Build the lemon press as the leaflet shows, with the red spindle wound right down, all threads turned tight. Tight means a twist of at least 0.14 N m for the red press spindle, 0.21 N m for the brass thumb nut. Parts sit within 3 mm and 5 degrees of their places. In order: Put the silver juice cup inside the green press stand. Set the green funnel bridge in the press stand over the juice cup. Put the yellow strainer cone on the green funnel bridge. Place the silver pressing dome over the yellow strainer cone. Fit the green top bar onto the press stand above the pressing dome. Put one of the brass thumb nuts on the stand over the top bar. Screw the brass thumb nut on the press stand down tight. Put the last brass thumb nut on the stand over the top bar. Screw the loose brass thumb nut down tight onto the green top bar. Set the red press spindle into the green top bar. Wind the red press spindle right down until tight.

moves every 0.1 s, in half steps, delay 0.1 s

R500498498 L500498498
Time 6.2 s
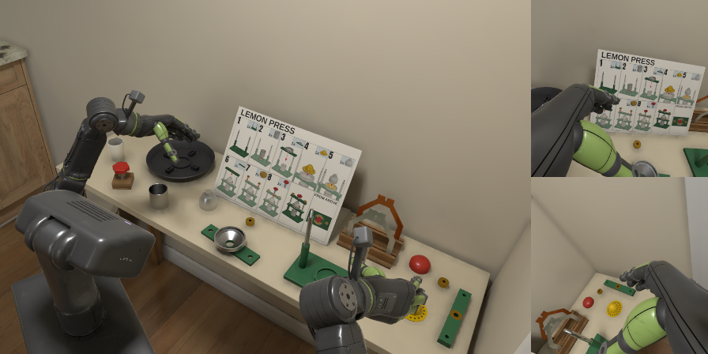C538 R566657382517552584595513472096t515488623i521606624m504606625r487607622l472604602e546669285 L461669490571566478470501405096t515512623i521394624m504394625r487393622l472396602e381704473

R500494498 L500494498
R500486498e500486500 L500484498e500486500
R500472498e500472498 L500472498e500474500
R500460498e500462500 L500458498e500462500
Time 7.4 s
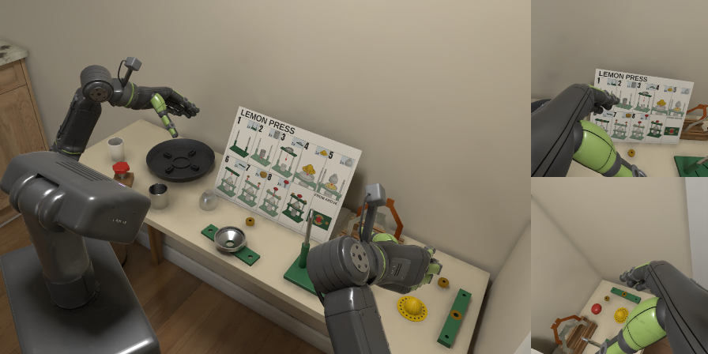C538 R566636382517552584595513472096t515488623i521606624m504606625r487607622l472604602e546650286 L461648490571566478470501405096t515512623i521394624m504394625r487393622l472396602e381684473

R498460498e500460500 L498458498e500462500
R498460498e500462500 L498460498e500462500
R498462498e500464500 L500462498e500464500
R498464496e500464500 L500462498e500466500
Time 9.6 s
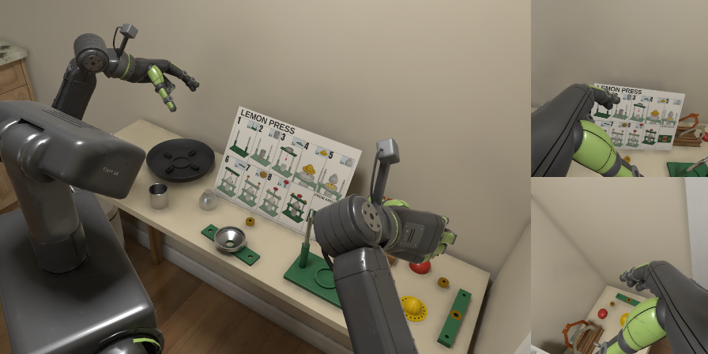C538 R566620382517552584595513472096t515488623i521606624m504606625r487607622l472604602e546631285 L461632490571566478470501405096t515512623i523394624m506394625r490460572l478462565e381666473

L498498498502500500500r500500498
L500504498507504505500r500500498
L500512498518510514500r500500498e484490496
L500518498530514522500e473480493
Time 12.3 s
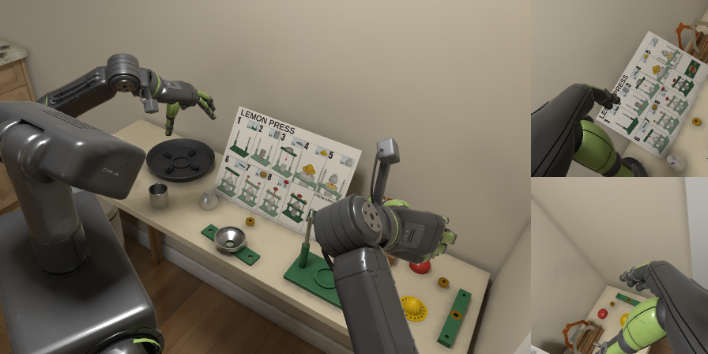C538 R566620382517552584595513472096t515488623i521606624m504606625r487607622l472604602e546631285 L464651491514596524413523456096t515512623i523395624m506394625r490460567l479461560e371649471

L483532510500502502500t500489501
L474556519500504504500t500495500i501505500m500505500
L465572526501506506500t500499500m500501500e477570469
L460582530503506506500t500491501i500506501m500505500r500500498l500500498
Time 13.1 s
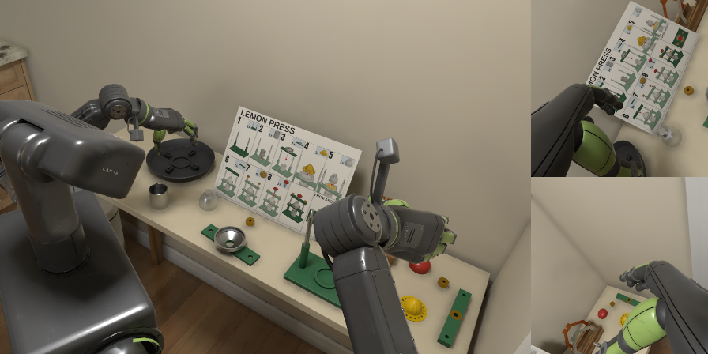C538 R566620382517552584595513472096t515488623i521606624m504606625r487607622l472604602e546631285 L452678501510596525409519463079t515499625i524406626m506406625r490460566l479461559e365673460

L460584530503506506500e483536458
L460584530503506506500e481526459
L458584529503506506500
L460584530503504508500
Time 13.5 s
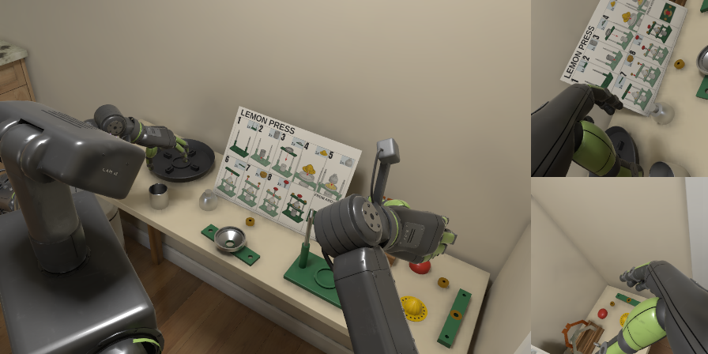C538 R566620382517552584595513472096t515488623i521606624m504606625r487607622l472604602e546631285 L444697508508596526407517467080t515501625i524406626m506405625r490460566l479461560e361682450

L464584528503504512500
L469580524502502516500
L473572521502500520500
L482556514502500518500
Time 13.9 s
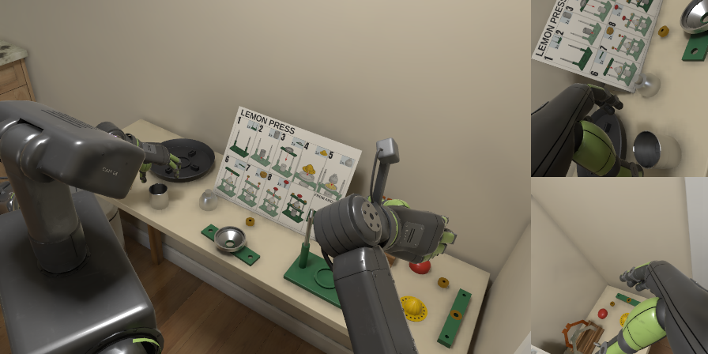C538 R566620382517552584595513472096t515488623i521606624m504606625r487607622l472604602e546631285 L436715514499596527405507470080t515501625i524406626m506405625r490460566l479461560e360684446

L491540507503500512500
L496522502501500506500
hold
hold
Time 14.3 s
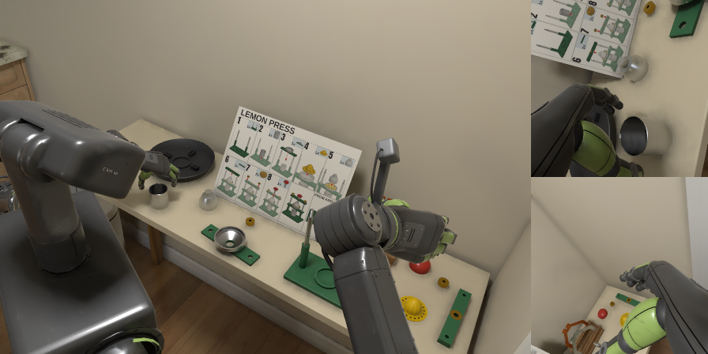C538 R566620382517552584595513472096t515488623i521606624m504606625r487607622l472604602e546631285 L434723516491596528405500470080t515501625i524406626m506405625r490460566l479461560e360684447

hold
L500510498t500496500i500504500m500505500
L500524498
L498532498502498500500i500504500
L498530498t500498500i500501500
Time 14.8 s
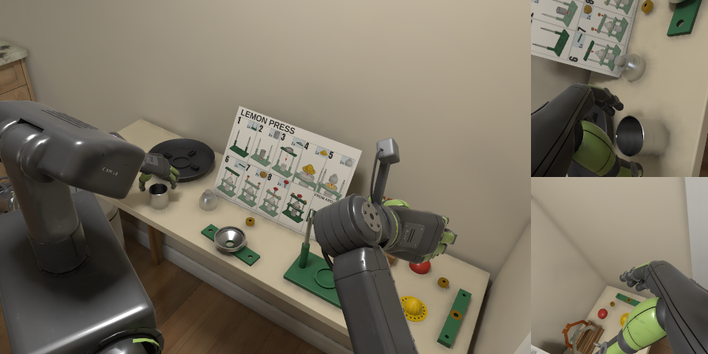C538 R566620382517552584595513472096t515488623i521606624m504606625r487607622l472604602e546631285 L434726516491596528405500470074t515498625i524409626m506409625r490460566l479461560e361685446

L500526498t500488500i500505500m500506499r500500498l500500498
L500522498t500497500i500501500m500502500r500500499l501500500
L498512498t500489500i500506500m500505500r500500498l500500498
Lt500505500i500498500m501497501r500500501l500500501
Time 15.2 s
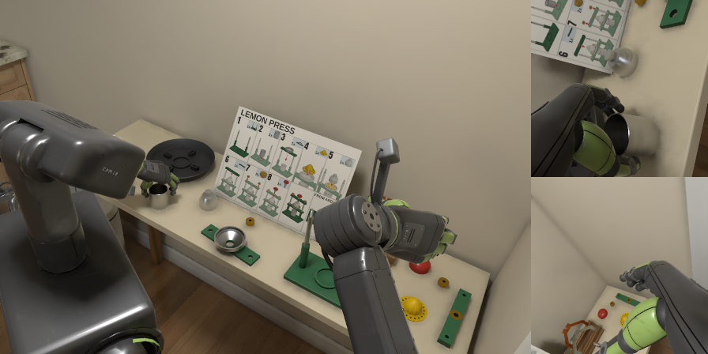C538 R566620382517552584595513472096t515488623i521606624m504606625r487607622l472604602e546631285 L434732516491595529405500469062t515490625i524413626m506414625r490460565l479461559e361687445

hold
hold
Lt500498500i500504500m500505500
Lt500497500i500504500m500505500
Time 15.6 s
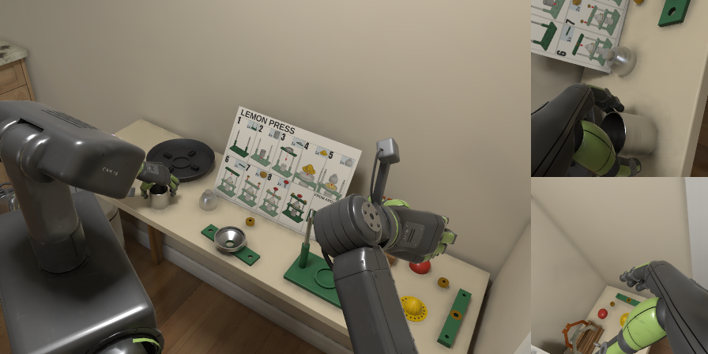C538 R566620382517552584595513472096t515488623i521606624m504606625r487607622l472604602e546631285 L434733516491595529405500469068t515494625i524411626m507411626r490460566l478461559e361687445

Li500504500m500505500
Lt500498500i500504500m500505500
Lt500498500i500504500m500506500
Lt500498500i500504500m500506500
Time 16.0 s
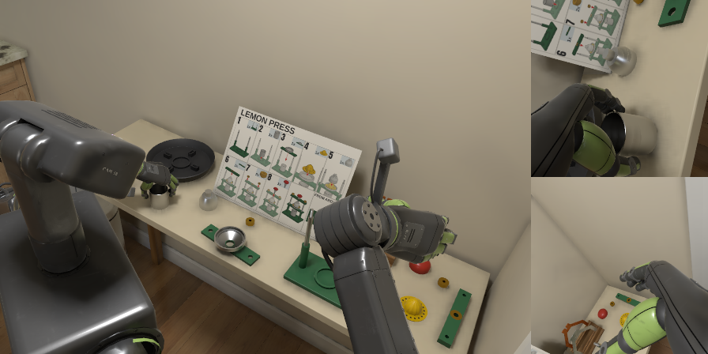C538 R566620382517552584595513472096t515488623i521606624m504606625r487607622l472604602e546631285 L434733516491595529405500469060t515491625i524416626m507417626r490460566l478461560e361687445

Lt500498500i500505500m500506500
Lt500502500i500505500m500501500
Li500505499m500500499
Li500502500
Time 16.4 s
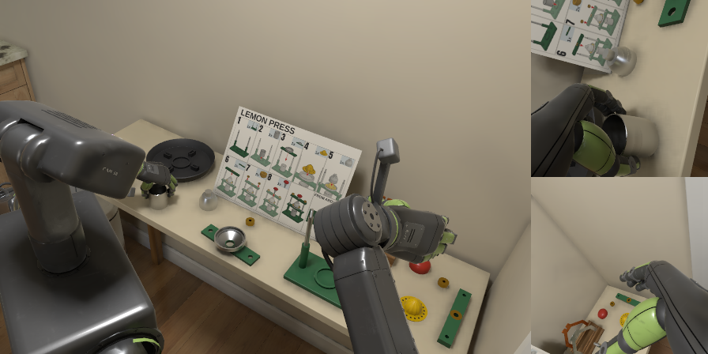C538 R566620382517552584595513472096t515488623i521606624m504606625r487607622l472604602e546631285 L434733516491595529405500469054t515491625i524422626m507422626r490460566l478461560e361687445

Lt500493500i500502500m500505499r500500499
Lt501485499i499505500m500509499r500500497l501500497
Lt501480498i499508499m499510498
Lr500500497
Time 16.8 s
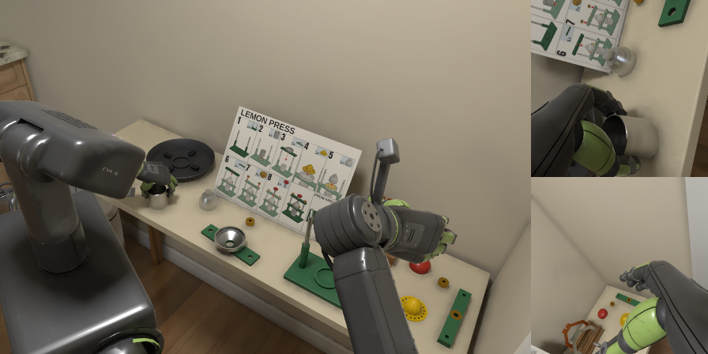C538 R566620382517552584595513472096t515488623i521606624m504606625r487607622l472604602e546631285 L434733516491595529405500469052t515491625i524424626m507424625r490460565l479461559e361687445

Lt501480497i499510498m500512497r500500497l501499497
Lm500512497
Lt500480497r500500497
L500494496r500500497l500500498
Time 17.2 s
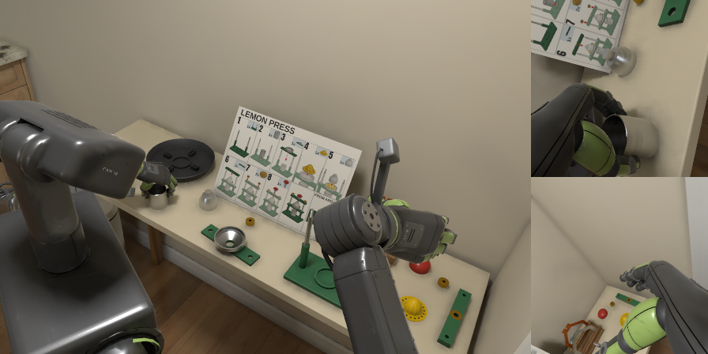C538 R566620382517552584595513472096t515488623i521606624m504606625r487607622l472604602e546631285 L434733516491595529405500469051t516490624i524425625m506425625r490460561l479460555e361687445

L507478493
L516460486r500499498l500500498
L538458468502498500500
L560468451
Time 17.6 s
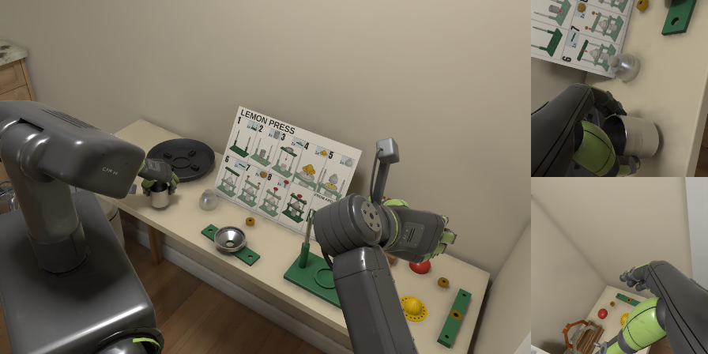C538 R566620382517552584595513472096t515488623i521606624m504606625r487607622l472604602e546631285 L436728514491595529405500469051t515490624i523425625m506425625r490460558l479460552e361686445

L572478440500498502500r499499499l500499499
L574482438500496500500
L574486440500496500500
L574488440r500499499l500499499
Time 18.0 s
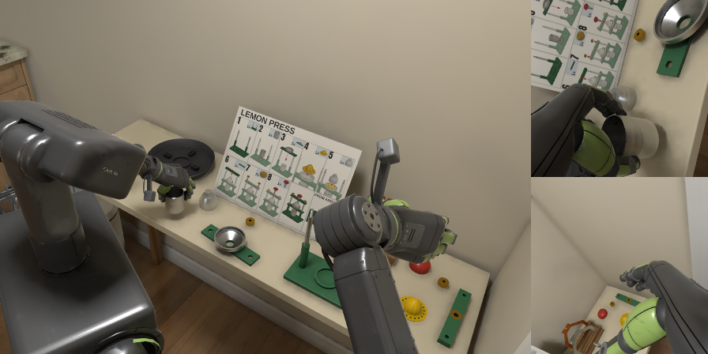C538 R566620382517552584595513472096t515488623i521606624m504606625r487607622l472604602e546631285 L452724502489595529406500467051t515490624i524425625m506425625r490459557l478459551e366688449

L572488440500498500500
L572490440
L572490440498498498500
L574490438498498498500e578540507
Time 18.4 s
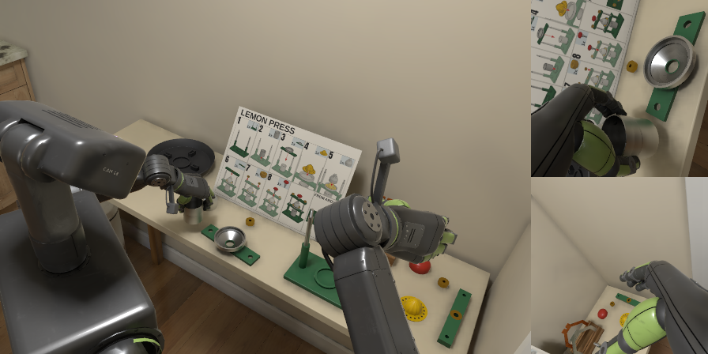C538 R566620382517552584595513472096t515488623i521606624m504606625r487607622l472604602e546631285 L467722490489595529406499465051t515490624i524425625m506425625r490458556l478458551e376693453

L574488438500498500500
L574488438500498500500
L572488440500496500500
L572490440
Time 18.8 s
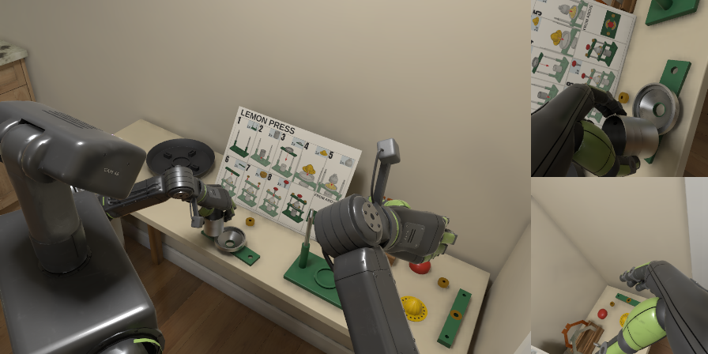C538 R567620382517552584595513472096t515488623i521606624m504606625r487607622l472604602e546631285 L483720477488595528407500463051t515490624i524425625m506425625r490458556l478458551e393701454

L572490440
L572490440498498498500
L572488440
L572490440500496500500
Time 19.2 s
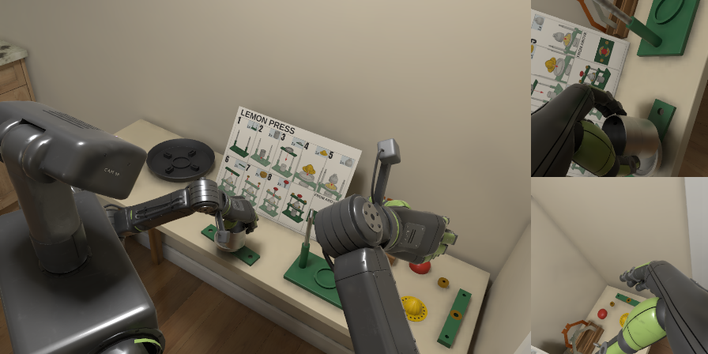C538 R567620382517552584595513472096t515488623i521606624m504606625r487607622l472604602e546631285 L499718464488595528408500461051t515490624i524425625m506425625r490458556l478458551e413707451

L572490440
L572490440500498500500
L570488440500498500500
L571488442t499480498r500499500
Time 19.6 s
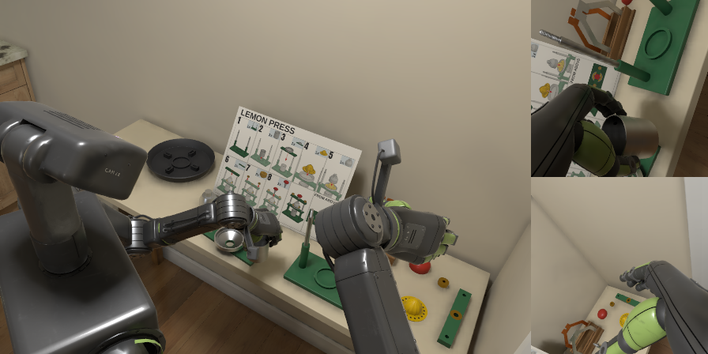C538 R567620382517552584595513472096t515488623i521606624m504606625r487607622l472604602e546631285 L514716451487595528409500459051t515490624i524425625m506425625r490458556l478458551e432708445

L573488444500498498500e579476481
L575490446500496498500e574470485
L578494455
L581496465498498498500
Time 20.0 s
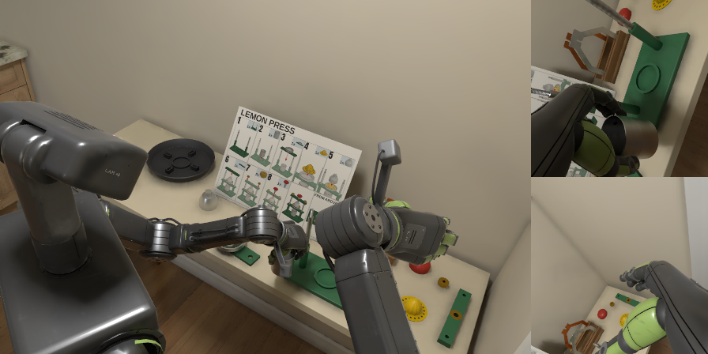C538 R567620381517552584595513472096t515488623i521606624m504606625r487607622l472604602e546631285 L531715439487595528410500457051t514490624i523425625m506425625r490457556l478458551e449704440

L584500486498498498500
L582506504
L574512523500498498500
L562516534500498498500e538460503
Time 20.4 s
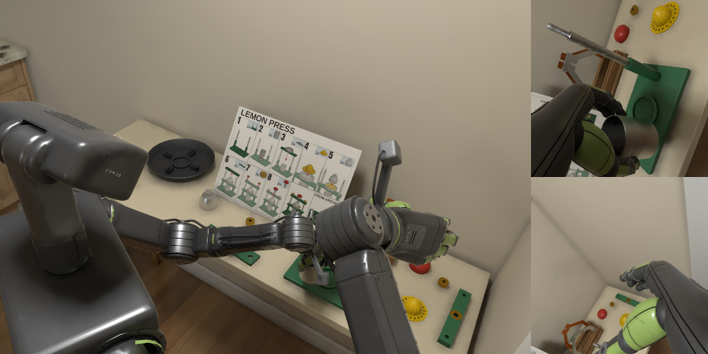C538 R567620381517552584595513472096t515488623i521606624m504606625r487607622l472604602e546631285 L549716437486595527410500456051t514490624i523425625m506425625r490457556l478458551e463697433

L548520536500498498500t501479498e531460514
L537526531e524464517
L522530521498498498500e513478512
L509530513e505492505
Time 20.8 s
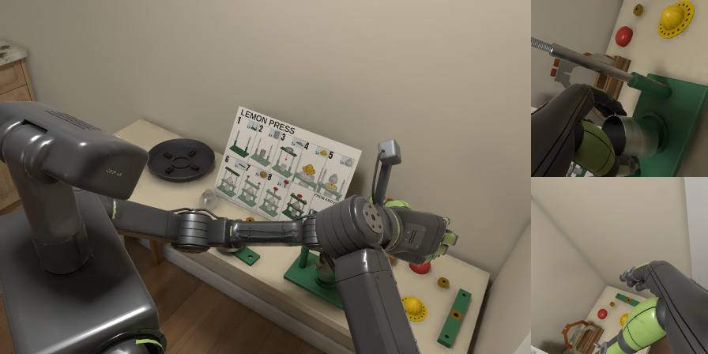C538 R567620382517552584595513472096t515488623i521606624m504606625r487607622l472604602e546631285 L560721443486595528411500455051t514490624i523425625m506425625r490457556l478458551e470689434

L502518504
L498506502
hold
hold
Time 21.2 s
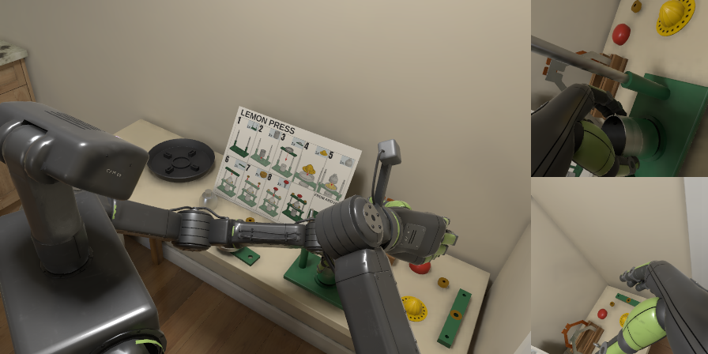C538 R567620381517552584595513472096t515488623i521606624m504606625r487607622l472604602e546631285 L561725444486595527411500454051t514490624i523425625m506425625r490457556l478458551e471688435

hold
hold
L496496502
L494496503
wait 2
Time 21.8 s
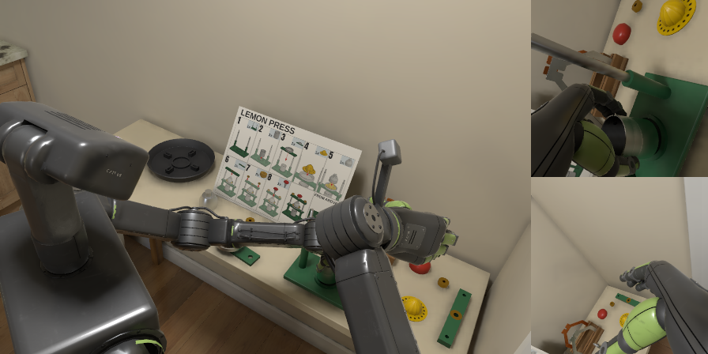C538 R567620381517552584595513472096t515488623i521606624m504606625r487607622l472604602e546631285 L560725445486595527411500454051t514490624i523425625m506425625r490457556l478458551e470688435

Lt502479498m500512496
hold
L500500500502500500500
L502502498506500503500e513488495
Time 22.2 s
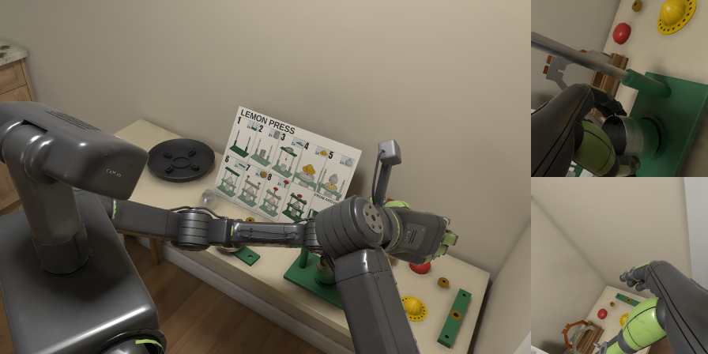C538 R567620381517552584595513472096t515488623i521606624m504606625r487607622l472604602e546631285 L560725445486595527411500454051t515491625i523425625m506425625r490457556l478458551e470689435

L502506496506500503500e512484499
L500510498e508490501
L498510502e504494502
hold
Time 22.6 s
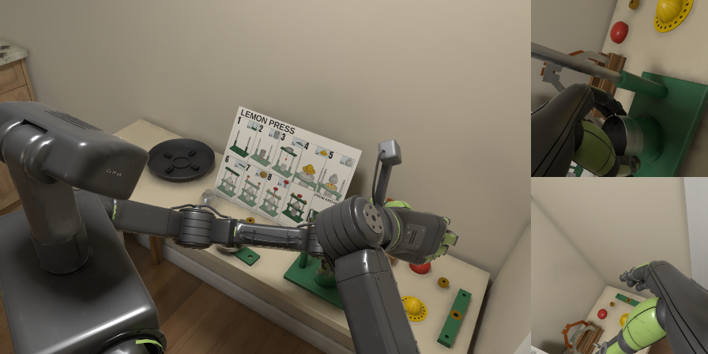C538 R567620381517552584595513472096t515488623i521606624m504606625r487607622l472604602e546631285 L561727444485594530411500454051t515491625i523425625m506425625r490457556l478458551e471687435

L496500500
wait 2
Lt500489500i500504500m500506499
L496500500t501500500i500501500m500501500
Lt500502500i500498500m500498500
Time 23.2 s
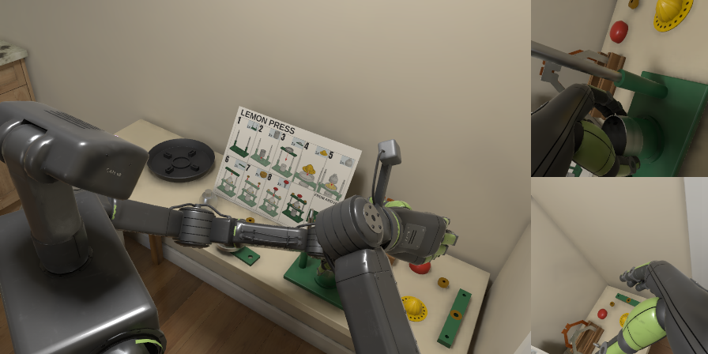C538 R567620381517552584595513472096t515488623i521606624m504606625r487607622l472604602e546631285 L561728445485594530411500454051t515491625i524425625m506425625r490457556l478458551e471686436

Lt500504500i500496500m500496500
Lt500509500i500486500m500486500r500501502l500501501
Lt500519499i500476500m500472499r500502504l501503503
Lt500517498i500478500m500472499r500501503l501502505
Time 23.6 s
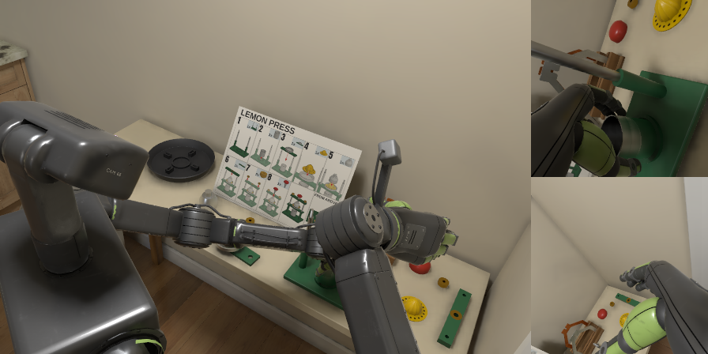C538 R567620381517552584595513472096t515488623i521606624m504606625r487607622l472604602e546631285 L561728444485594530411500454062t515496625i524419626m506418626r490457557l478458551e471687436

Lm500484499r500501506
Li500494499m500496500l500500502
Li500497499r500501505l500500503
Lr500500502
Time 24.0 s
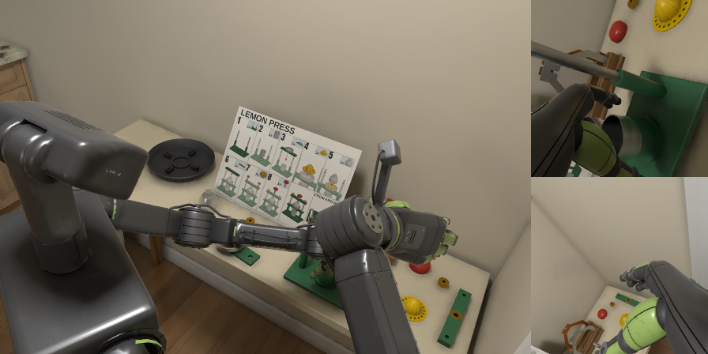C538 R567620381517552584595513472096t515488623i521606624m504606625r487607622l472604602e546631285 L561728444485594530411500454096t515512623i524396625m506393625r490459563l479461556e471687436

Lr500500502l500500503
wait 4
L498498500
hold
hold
hold
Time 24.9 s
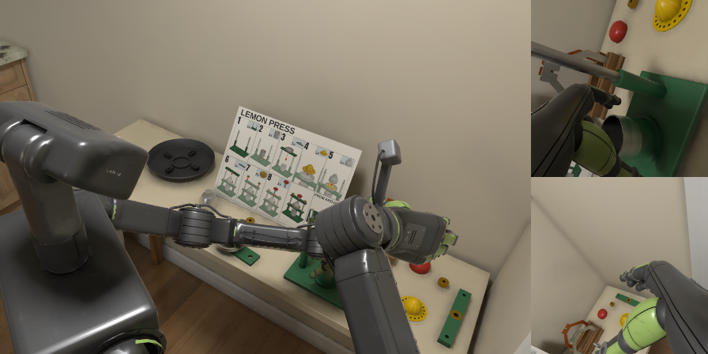C538 R567620381517552584595513472096t515488623i521606624m504606625r487607622l472604602e546631285 L561728444485594530411500454096t515513623i524397625m506393625r490459566l478461559e471686436

L496484500
L496462500
L492446499498500496500
L484444496495500489500
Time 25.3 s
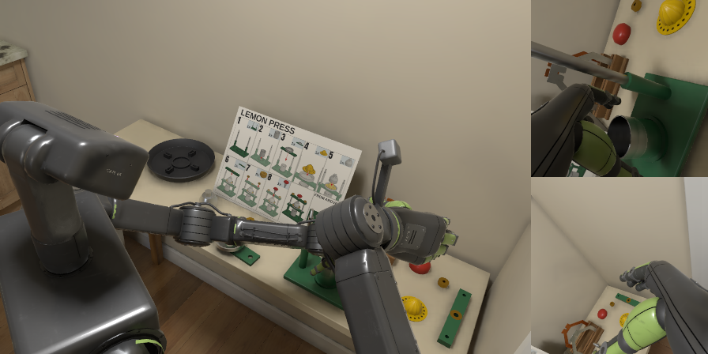C538 R567620381517552584595513472096t515488623i521606624m504606625r487607622l472604602e546631285 L561723444485594530411500454096t515513623i524397625m506393625r490459566l478461559e472686436

L475454491490500479500
L465472486487502470500
L454488480486502466500
L445494475484502466500
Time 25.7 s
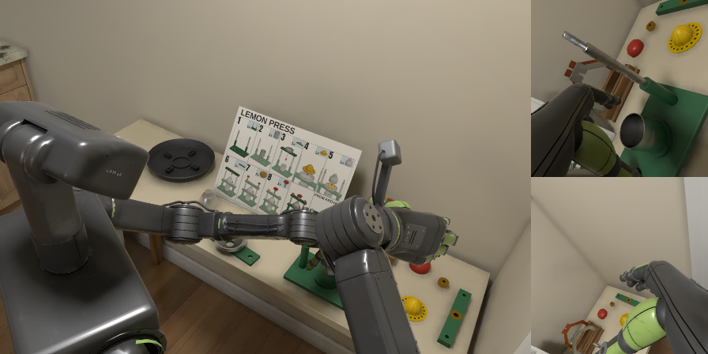C538 R567620381517552584595513473096t515488623i521606624m504606625r487607622l472604602e546631285 L556715441502597523412512455096t515513623i524396625m506393625r490459566l478461559e464690442

L431498474484500468500
L412502475484496468500e395554518
L398506490487494474500
L390508507490492483500
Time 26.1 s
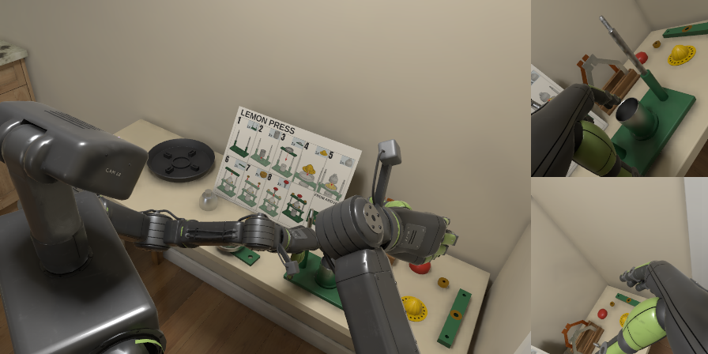C538 R567620381517552584595513473096t515488623i521606624m504606625r487607622l472604602e546631285 L541715435525596511417528451096t515513623i524396625m506393625r490459566l478461559e445702446

L390510523493488493500
L395512536498486502500
L404514549499486506500e414492528
L414516564501484506500e418480532
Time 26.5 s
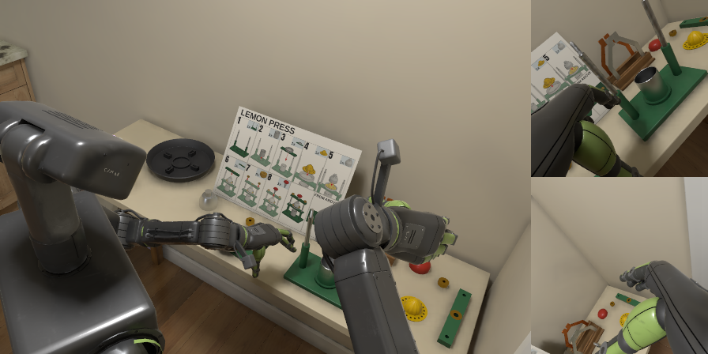C538 R567620382517552584595513473096t515488623i521606624m504606625r487607622l472604602e546631285 L519718441529595509423529444096t515513623i524396625m506393625r490459566l478461559e422707450

L421516575501484506500
L424516582501484506500
L422514579501486508500
L417512573501486508500
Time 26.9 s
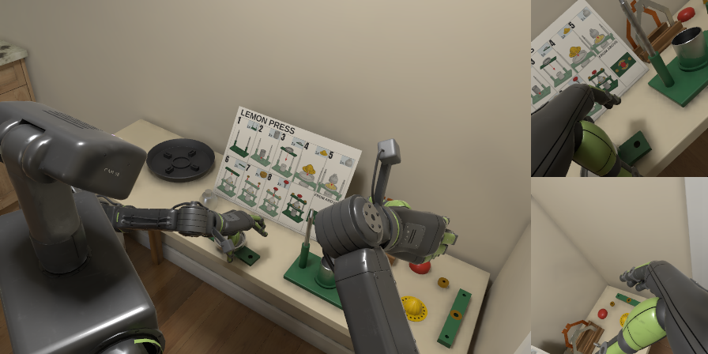C538 R567620382517552584595513473096t515488623i521606624m504606625r487607622l472604602e546631285 L502722457523596513429526435096t515513623i524396625m506393625r490459566l478461559e403702456

L425510570501486510500e434448528
L445510574496486516500
L477510562488486519500
L510508533480488520500
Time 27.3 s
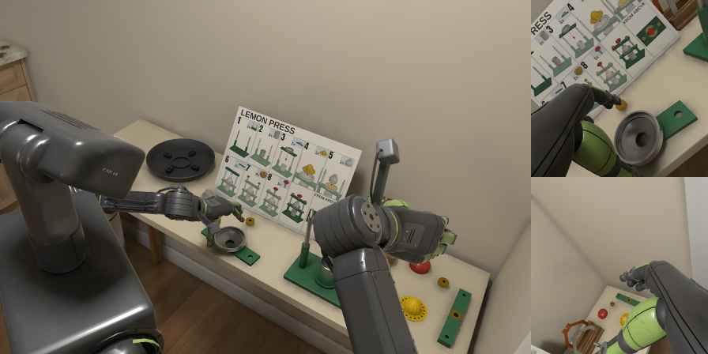C538 R566620382517552584595513472096t515488623i521606624m504606625r487607622l472604602e546631285 L488725473513598513433518428096t515513623i524396625m506393625r490459566l478461559e390692462

L527512511480490518500
L524522505484494512500
L512522503491496507500
L504510500
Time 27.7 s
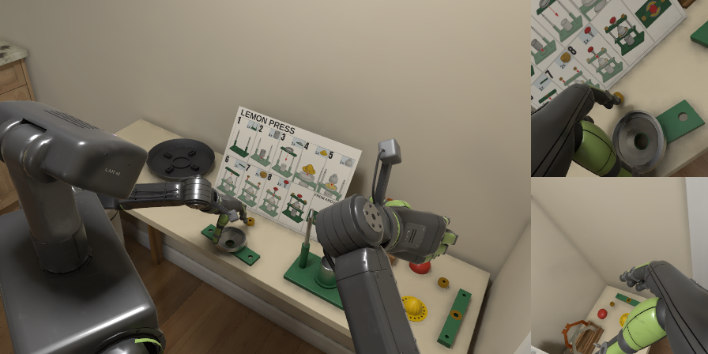C538 R567620382517552584595513472096t515488623i521606624m504606625r487607622l472604602e546631285 L492729476501600500437501422096t515513623i524396625m506393625r490459566l478461559e399693464

hold
hold
hold
hold
hold
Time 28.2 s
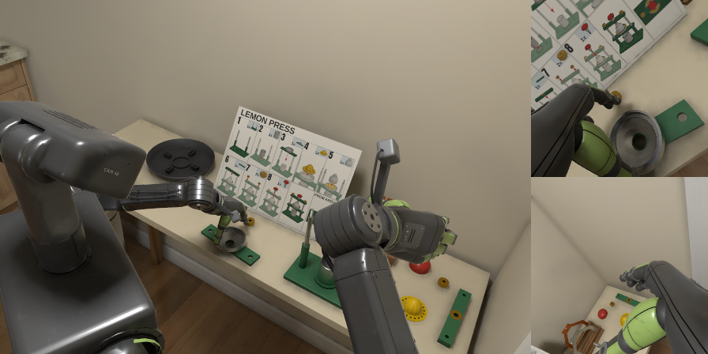C538 R566620382517552584595513472096t515488623i521606624m504606625r487607622l472604602e546631285 L492730476500600500437500422096t515513623i524396625m506393625r490459566l478461559e401694463

L500498498
hold
hold
L498498498
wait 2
L498504498
L496510498
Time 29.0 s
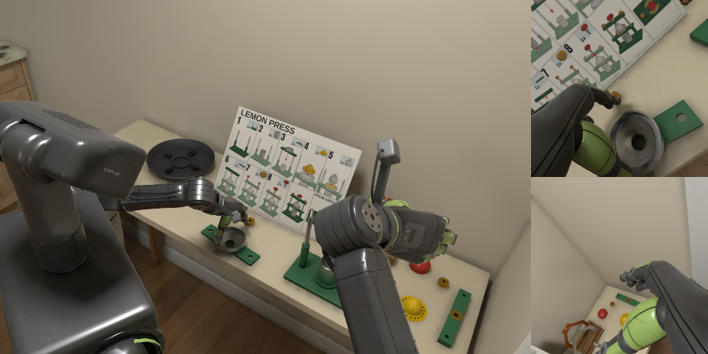C538 R567620382517552584595513472096t515488623i521606624m504606625r487607622l472604602e546631285 L493730476501600500437500422096t515513623i524396625m506393625r490459566l478461559e401694463

L497512496500502500500
L496512498
L496514498
L498518498
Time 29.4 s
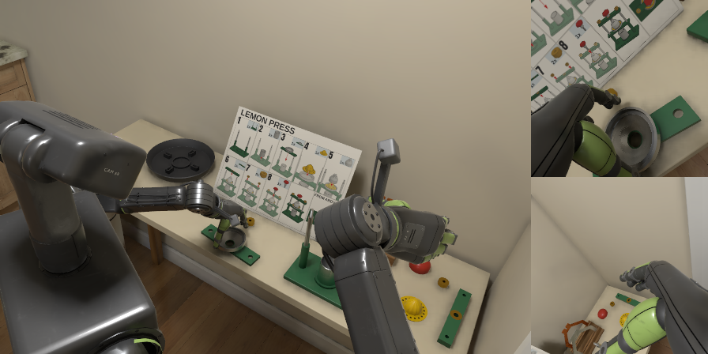C538 R566620382517552584595513472096t515488623i521606624m504606625r487607622l472604602e546631285 L492733475500600500437500423096t515513623i524396625m506393625r490459566l478461559e400695462

L498518500
L498516500
hold
hold
